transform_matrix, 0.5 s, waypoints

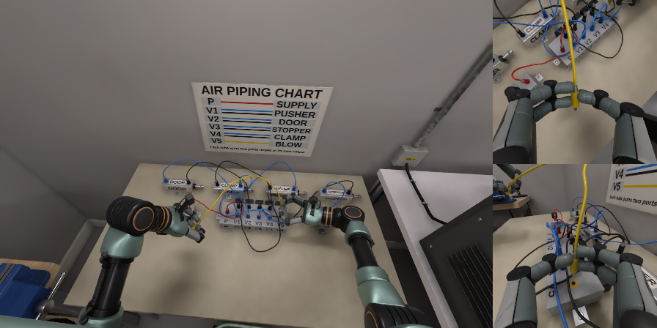R 530 -71 94, 24 95 -21, 97 -24 0, 3, tips 0 -11 129, 12 9 131, -12 10 131. L 399 178 172, 36 -35 -87, -71 -71 -1, 4, tips 0 11 128, 12 -9 130, -12 -10 130. Base. Camera 130 8 769, 66 7 -75, 10 -100 0
right matrix: 0.051 0.971 0.235 0.530 0.202 -0.241 0.949 -0.071 0.978 -0.001 -0.208 0.094; gripper: 0.003; thumb: 0.000 -0.011 0.129; index: 0.012 0.009 0.131; middle: -0.012 0.010 0.131
left matrix: 0.612 -0.706 0.356 0.399 -0.614 -0.708 -0.349 0.178 0.498 -0.006 -0.867 0.172; gripper: 0.004; thumb: 0.000 0.011 0.128; index: 0.012 -0.009 0.130; middle: -0.012 -0.010 0.130
base: 0.000 0.000 0.000

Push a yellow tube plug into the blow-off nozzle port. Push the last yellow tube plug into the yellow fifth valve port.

right matrix: 0.051 0.971 0.236 0.530 0.202 -0.241 0.949 -0.070 0.978 -0.001 -0.208 0.074; gripper: 0.000; thumb: 0.000 0.001 0.122; index: 0.012 -0.001 0.124; middle: -0.012 -0.001 0.124
left matrix: 0.612 -0.706 0.356 0.399 -0.614 -0.708 -0.348 0.178 0.498 -0.006 -0.867 0.172; gripper: 0.000; thumb: 0.000 -0.003 0.118; index: 0.012 0.004 0.122; middle: -0.012 0.004 0.122
